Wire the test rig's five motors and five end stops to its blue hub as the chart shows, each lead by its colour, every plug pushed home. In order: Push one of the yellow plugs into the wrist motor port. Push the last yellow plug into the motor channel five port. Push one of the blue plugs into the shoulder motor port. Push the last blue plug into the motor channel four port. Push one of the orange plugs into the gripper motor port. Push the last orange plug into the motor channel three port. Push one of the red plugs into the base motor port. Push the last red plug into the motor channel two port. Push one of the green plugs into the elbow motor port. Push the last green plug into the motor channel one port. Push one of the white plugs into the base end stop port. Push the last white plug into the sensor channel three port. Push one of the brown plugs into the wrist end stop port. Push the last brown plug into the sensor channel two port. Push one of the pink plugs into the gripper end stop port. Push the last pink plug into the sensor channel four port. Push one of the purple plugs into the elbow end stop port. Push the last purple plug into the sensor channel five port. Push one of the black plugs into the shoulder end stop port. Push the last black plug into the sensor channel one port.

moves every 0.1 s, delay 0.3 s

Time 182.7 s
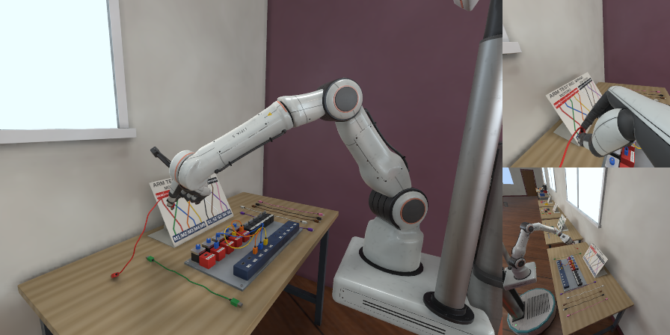C511 R434572448440573533534486593000t519552676i522582678m510564588r485561579l469560572e557488409

R527544502492510498500
R521541501493508498500
R516533501495505499500
R512523502
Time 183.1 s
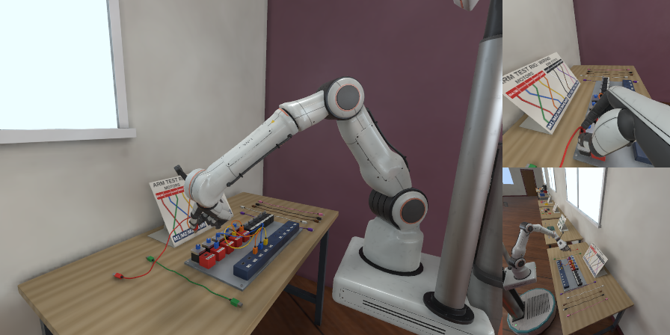C511 R454593448447579533555503583000t518552676i522583678m510564588r485561579l469560572e557488410

R508512501499501499500
R505506500t505521493i504478492
Rt504518494i503481493
Rt503512497i502487496
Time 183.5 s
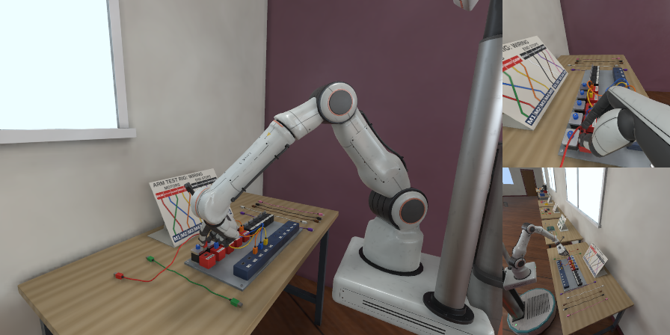C511 R462609448450581531563509577000t518552676i522583678m510564588r485561579l469560572e554491410

Rt503511497i502488496
Rt503512497
hold
hold
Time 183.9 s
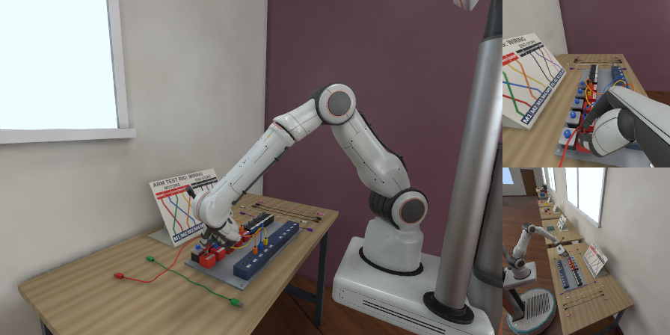C511 R463612448451582531564509576000t518552677i522583678m510564588r485561579l469560572e553491410

hold
hold
R501499500
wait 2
R500500500
R500501500500499501500
R500502500
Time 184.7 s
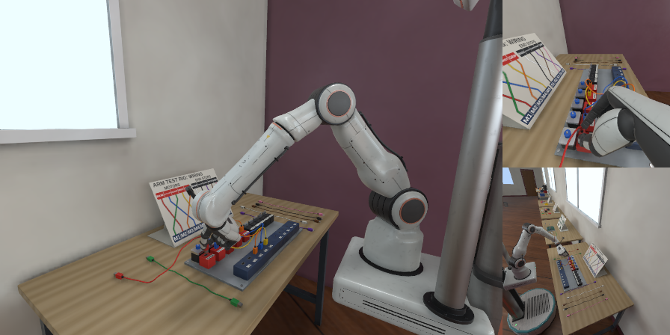C511 R463612448452582531564509576001t518551677i523583678m510564588r485561579l469560572e553491410

R501503500
R501503500
R501503500
R502503500
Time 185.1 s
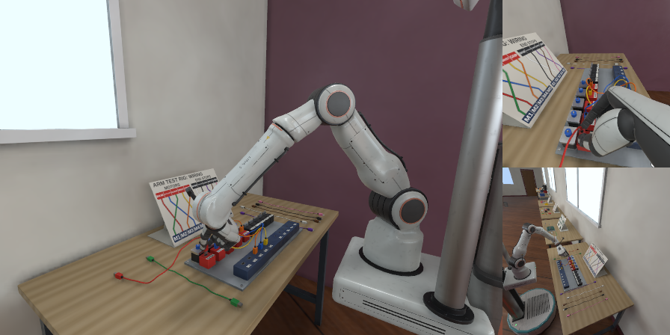C511 R463613447451581531563510577001t518551677i523583678m510564588r485561579l469560572e553491410

R502502500
R501501500
Rt502515495i502486495
Rt502518494i502483494
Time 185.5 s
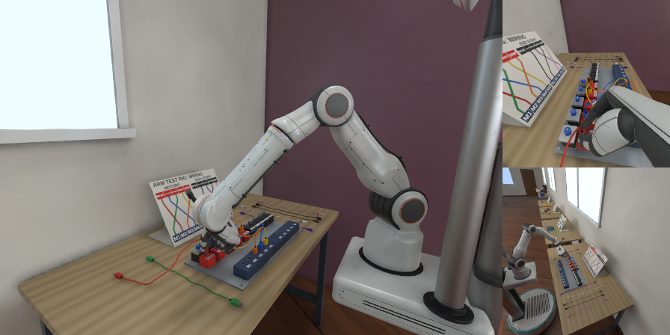C511 R463615447451581531563509577001t518551677i523583678m510564588r485561579l469560572e552492409

R501500501t503520493i503481493
Rt503522493i503479493
Rt506527490i504473489m500500501
R501502501t507531488i505469487
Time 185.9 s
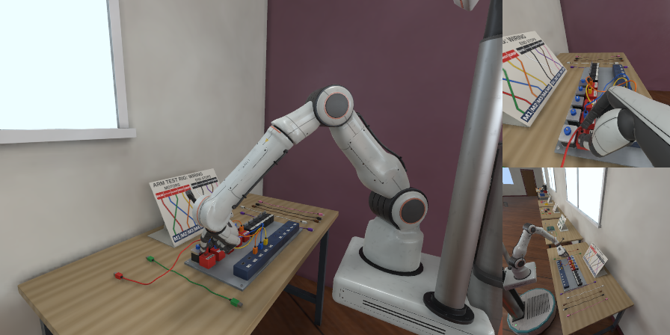C511 R463615447451581531563509577000t518551677i523582678m510564588r485561579l469560572e552492409

R501504500t507532488
R501505500
R501505500
R500505501
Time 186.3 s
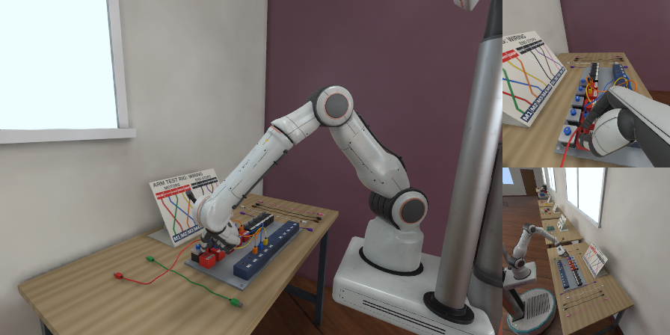C511 R463615447451581531563509577000t518552676i522582678m510564589r485561579l469560572e552492409

R501507501
R501508500
R501509500
R500510501
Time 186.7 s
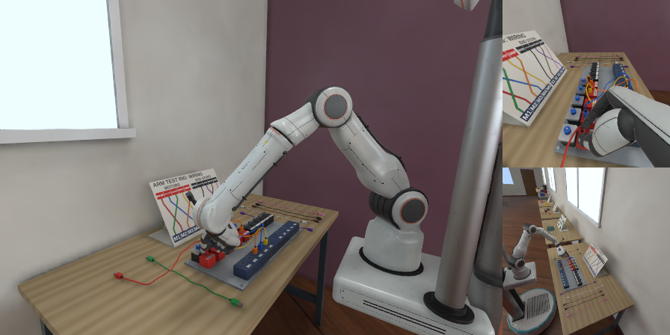C511 R463616447450581531563509577000t518552676i522582678m510564589r485561579l469560572e551493409

R500509501
hold
hold
R501505500t503516495i502484495
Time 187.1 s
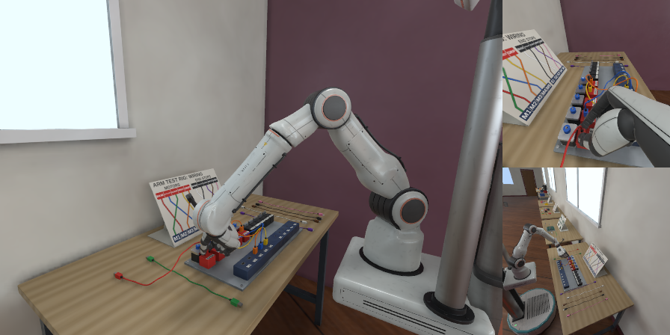C511 R463617448450581531563509577000t518552676i523582678m510564589r485561579l469560572e550494409

R501502500t499500500i500499500
R500500501t500499500i500501500
R501499501t500498500i500501500
R501498501i500501500
R502495500t500498500i499502500
R506484498t502495500i499505499m500498504r500498505l501498505
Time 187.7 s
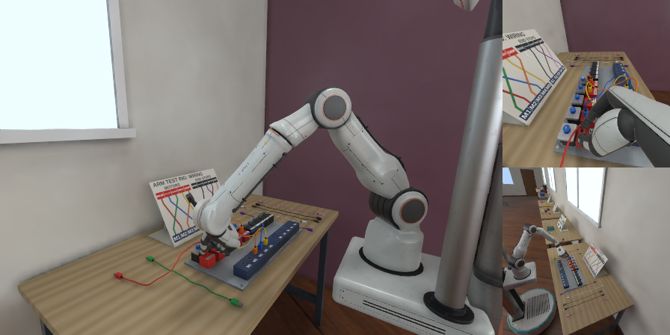C511 R463617447451581531563509577002t518551677i523584679m510564589r485561579l469560572e550494409

R510472495i499504499m500497506
R512460494t502497500i499501500m499499510r500497509l501497508
R511454494501499500500m499500506r500499506l500499505
R499458495506492499500t501500500m499500504r500501505l500500504
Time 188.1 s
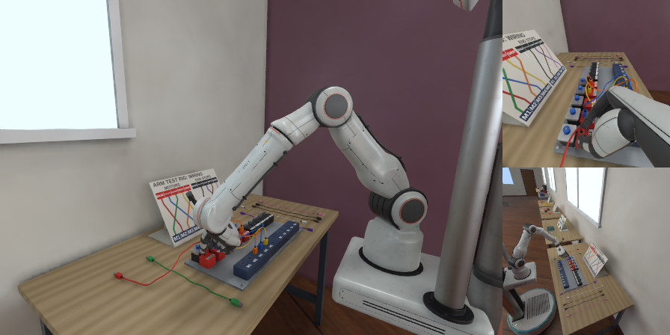C511 R463615447451581531563509577006t519548677i522587679m510563591r485561580l469559573e552492409

R486470497512483498500m500500503r500500503l501500502
R475486497518474498500m500502505r500500503l501500502
R470498497522469498500m500500503l501500502
R468505496522468499500m500500503r500499502l500500502
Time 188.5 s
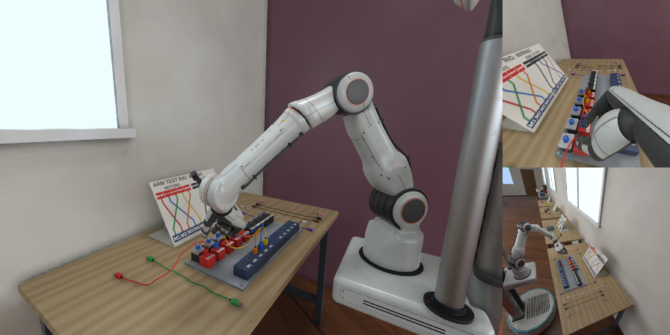C511 R466597444449580531559507580008t521545677i522589679m509561599r485559589l469557581e563484409

R468505496519469499500m500500502l501499501
R469505497518469498500r500499501l501499501
R469504497517470498500
R468504496516471498500
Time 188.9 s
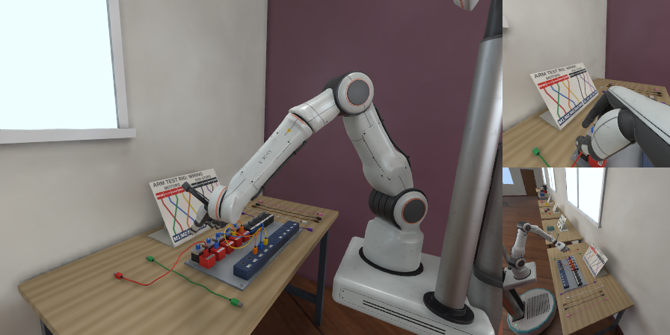C511 R453594444441575529521479596008t521545677i522588679m509561604r486558593l469556584e562485407

R468504497516471498500
R468504497515472498500
R468504497515472498500
R467504497516473497500
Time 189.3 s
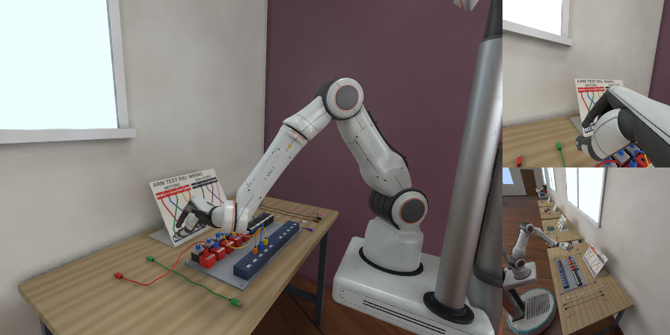C511 R438596442434572520477455586008t521545677i522588679m509562605r486557594l470555584e557488411

R467503497517474497500
R466503497518473497500
R467504497519474497500
R467504497521474498500
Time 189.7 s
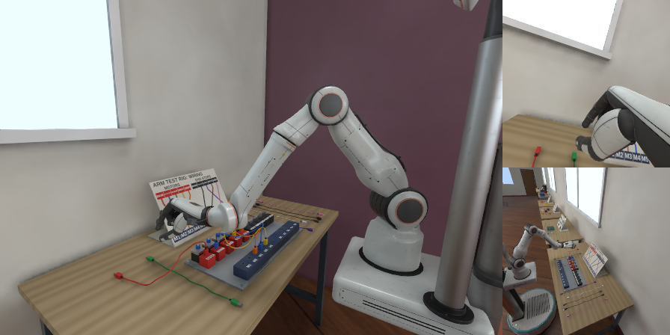C511 R424598441433573511447442562008t521545677i522588679m509562605r486557594l470555584e551492418

R468503496523475498500
R469503497524476499500
R468503496526477499500
R469505496528478500500
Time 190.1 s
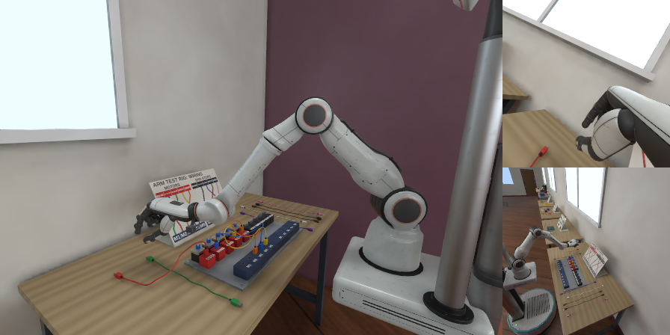C511 R407600439435576507425435512008t521545677i522588679m509562605r486557594l470555584e545499426

R470504495529479501500
R471504495530480501500
R471504495531482501500
R471505495532483502500
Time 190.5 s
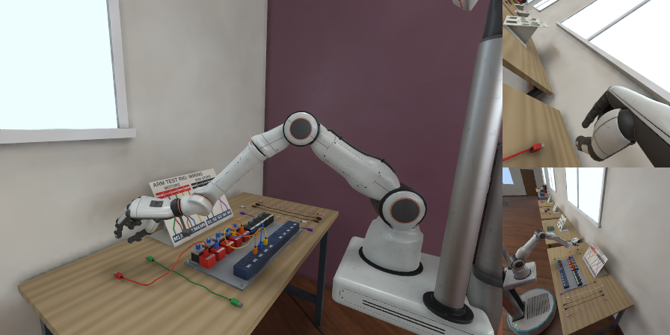C511 R392602438435574515427444462008t521545677i522588679m509562605r486557594l470555584e538508431

R476505496528486503500
R483503497521489503500
R490500499512493502500
hold
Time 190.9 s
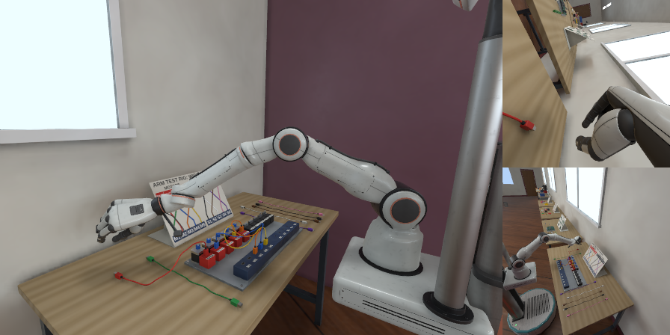C511 R380604437431566528440469427008t521545677i522588679m509562605r486557594l470555584e531520431

hold
hold
R514513495500501500500
R527527490500502500500
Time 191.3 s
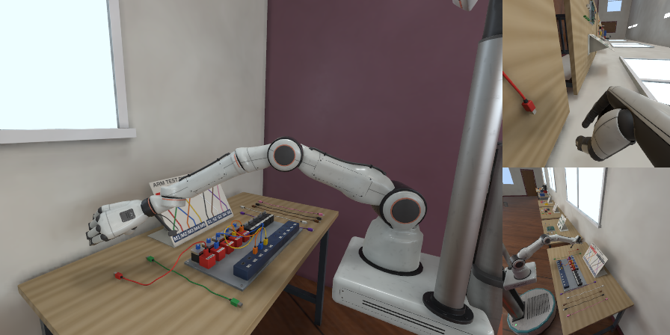C511 R373605437426557535451490413008t521545677i522588679m509562605r486557594l470555584e528526430

R535537486500502500500
R537539487500503500500
R534541488
R526538491
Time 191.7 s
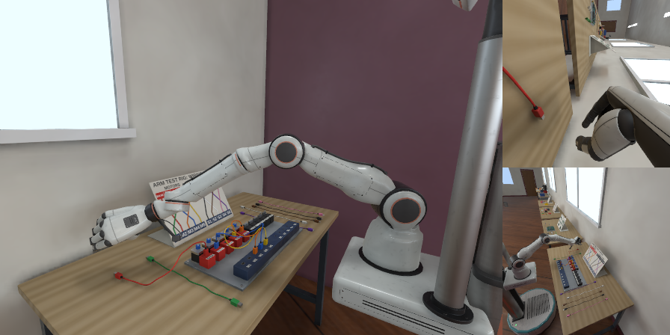C511 R378611434426557536450489414008t521545677i522588679m509562605r486557594l470555584e529523429

R516531495
R507523497
R503514499
R502507500
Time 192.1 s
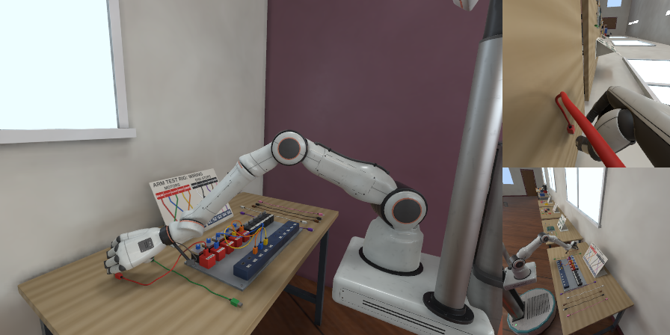C511 R391627429427557538448489415008t521545677i522588679m509562605r486557594l470555584e530521427

Rt506499501
Rt508499501
Rt509499501
Rt506505501i501493500
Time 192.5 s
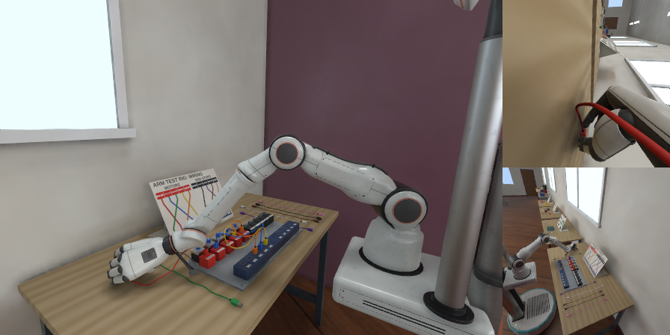C511 R393633428427556538448489415008t516546676i522588679m509562605r486557594l470555584e528524426

hold
Rt505506500i501492499
Rt505508500i501490499
Rt505508500
Rt505507500i502490499
Rt505508497i502489496m500500499r500500499l500500499
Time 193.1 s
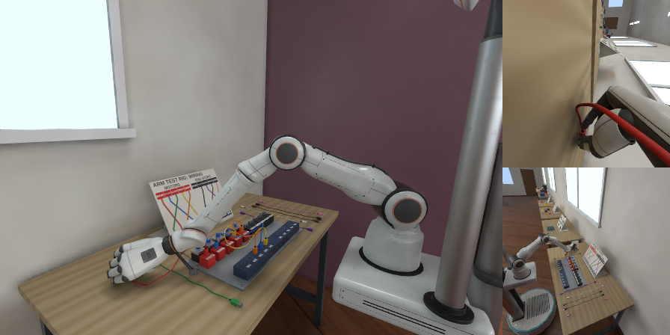C511 R393633428426556538448489415003t516549677i522585679m509562605r486557594l470555584e528524426

Rt506514495i503483493m500500496r500500496l500500497
Rt506519493i504478491m500499495l501501496
Rm500500495r500500496l501501496
Rm500500495r500500496l501501496
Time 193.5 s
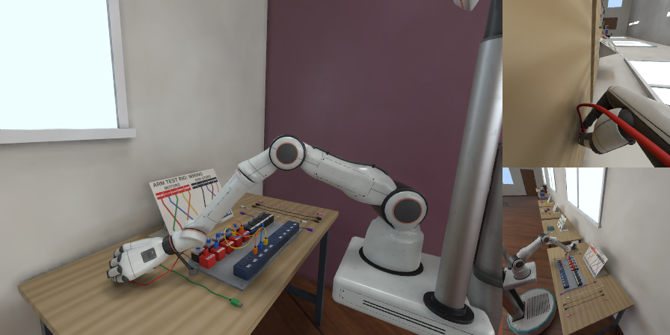C511 R393633428426556538448489415000t517552678i522582680m509562605r486557593l470555584e528524426

Rm500500496r500501496
Rm500500496r500501496l501501497
Rm500500496r500501496l500501497
hold
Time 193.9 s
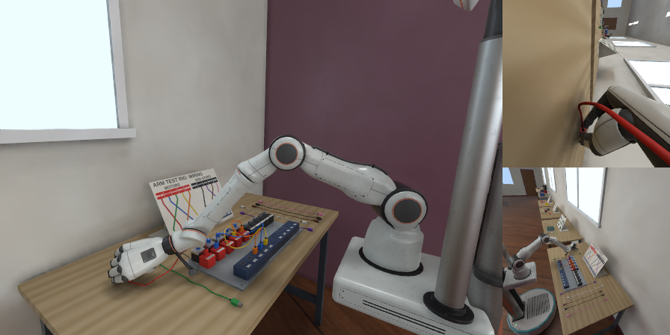C511 R392633428426556537448489415000t518554676i522582679m509562599r486557588l470556579e528524426

R505498502t505521493i505473490m500500496r500501496l500501497
R508486502t505522492i505472489m500501496
R513470503500499499500t505523492r499502498l500501498
R519455504498497500500m500501498r499502498l500501499
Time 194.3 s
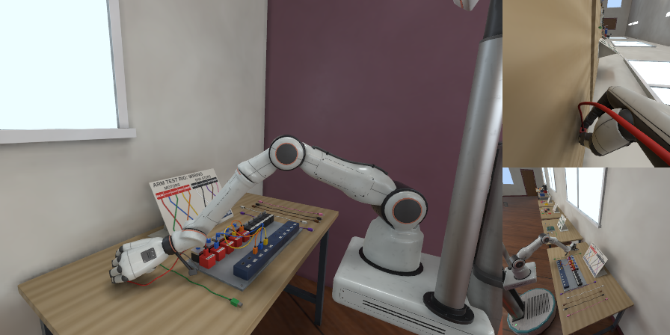C511 R392633428426556537448489415000t518554676i522582679m509562594r486558584l470558576e528524426

R529448508495494501500
R539446511493490502500
R547445513492487501500
R550448514491484499500
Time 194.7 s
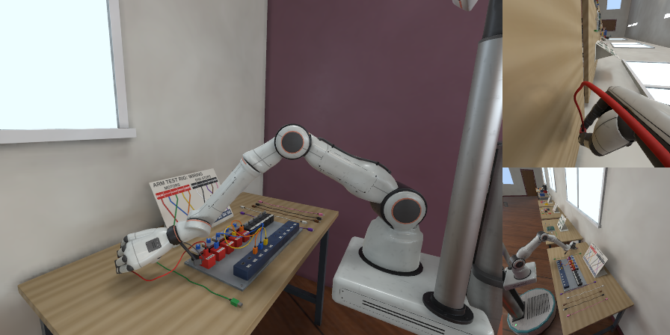C511 R398622429426557535450488414000t518554676i522581679m509564590r486560580l469559573e534514427

R554452515492482497500
R558457516493479493500
R561463516496476489500
R564470517501473484500
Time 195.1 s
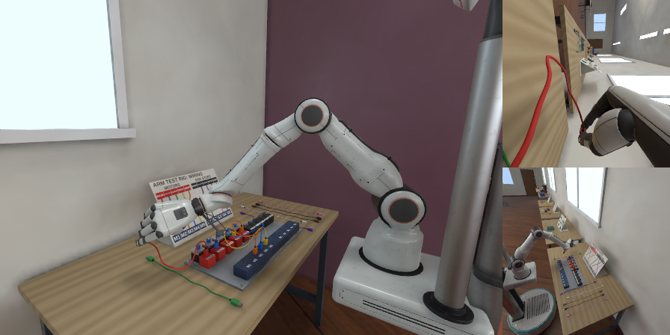C511 R416599432419557515467477409000t518554676i522581679m509564589r486560580l469560572e550496434

R564477516506471478500
R561483515512471474500
R557490513517472472500
R553496510522474471500
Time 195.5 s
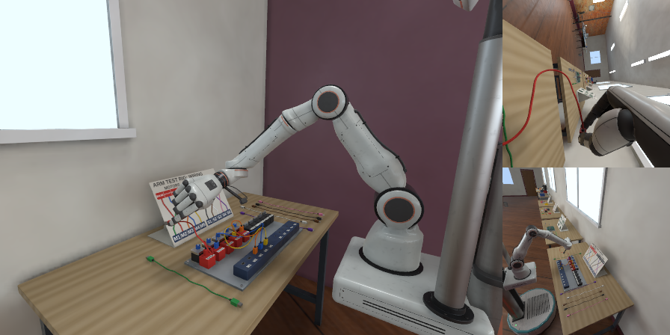C511 R442583435427566486496474403000t518554676i523581679m509564589r486560580l469560572e563487440

R548502508525476470500
R543508506527477470500
R539514504528477469500
R536519502529478470500
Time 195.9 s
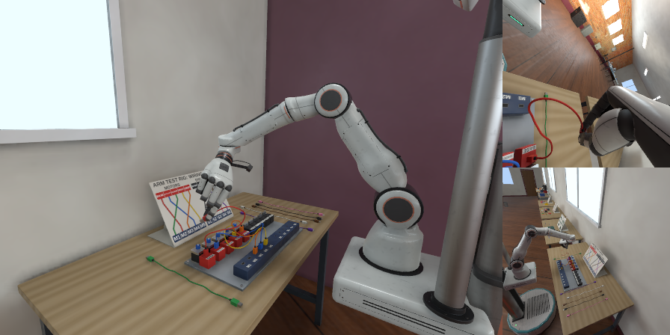C511 R469580439465592480529490405000t518554676i523581679m509564589r486560580l469560572e564486439

R534522501530479471500
R534525501530480472500
R526534501523485479500
R514549501512492489500
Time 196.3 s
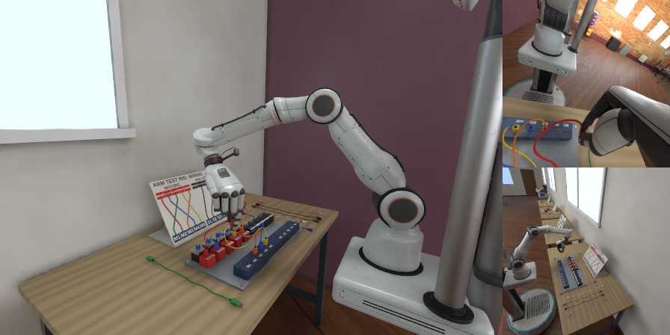C511 R489586441510599513558505419000t517554676i523581679m509564589r486560580l469560572e554492432

R505551501504498496500
R502539501
R501523500
R501508500
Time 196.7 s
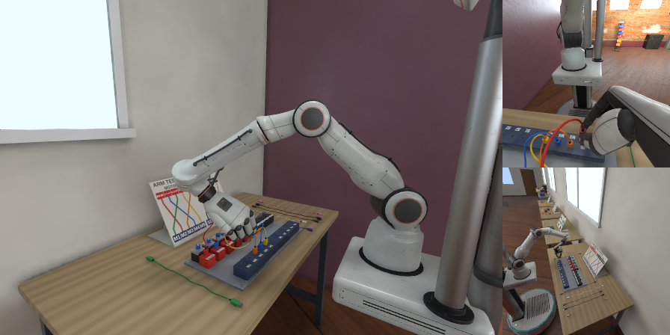C511 R500601443533583546576506436000t517554676i523581679m509564589r486560580l469560572e542502423

hold
Rt505521493i505475491r500501499
Rt504514496i503482494m500500499l500500499
Rt505511497i501485495
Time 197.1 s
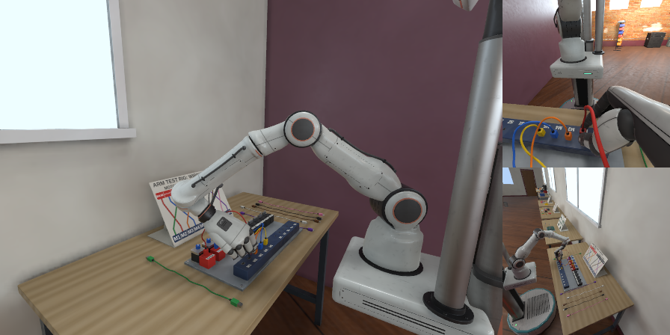C511 R501613443534582547576505435000t517554676i523581679m509564589r486560580l469560572e538507424

Rt505512497
Rl501500500
hold
R501500501500499500500
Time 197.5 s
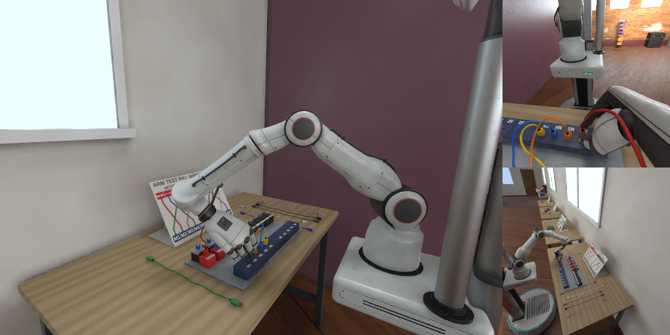C511 R500613443533582546576505436000t517553677i524580679m509564589r486561579l468560572e538507424

R500502503
R500503503
R501504502
R501504500
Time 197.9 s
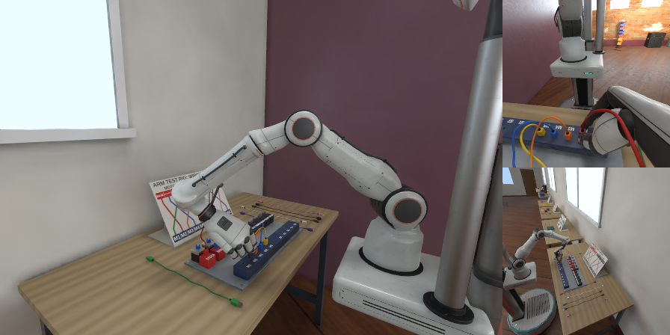C511 R500613443533582546576505436000t518552677i523580679m509564588r486561579l469560572e538507424

R501503500
R501503500
R502504501t504516495i503483494
R502504501t504518494i503481493
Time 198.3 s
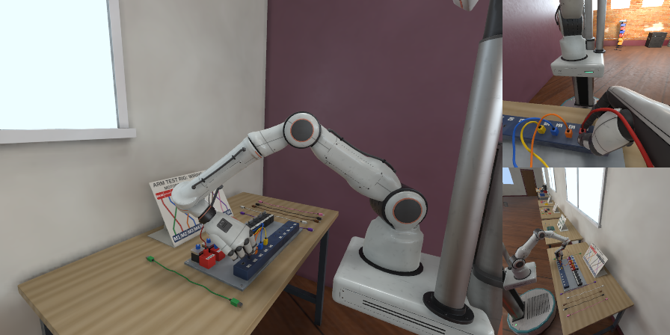C511 R500615444533582547577505436000t519552677i523580679m509564588r486561579l469560572e537508424

Rt504521493i504479492
Rt504523492i504477491
Rt504525491i504474490
Rt505526491
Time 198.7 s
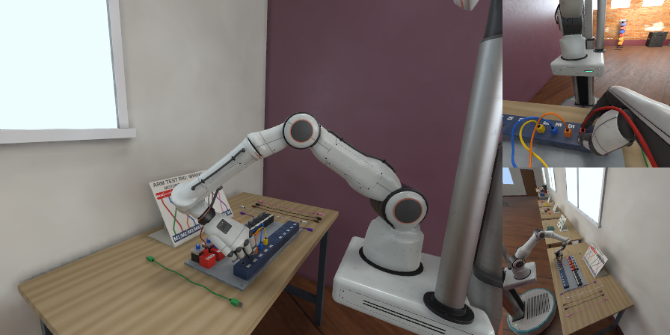C511 R500615443533582547577506436000t519552677i523580679m509564588r486561579l469560572e537508424

R502500502t505526491
R502495502
R502494501
R502495499t505523492i504477491
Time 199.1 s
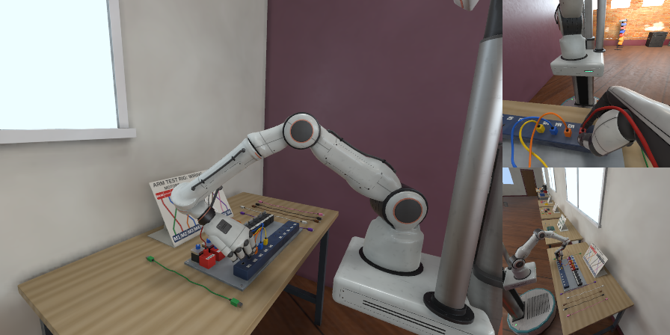C511 R500615443533582547577506436000t519552677i523580679m509564588r486561579l469560572e537508424

R501500498t504515495i503484494
R501504499t504513496i503486495
R501505500
hold
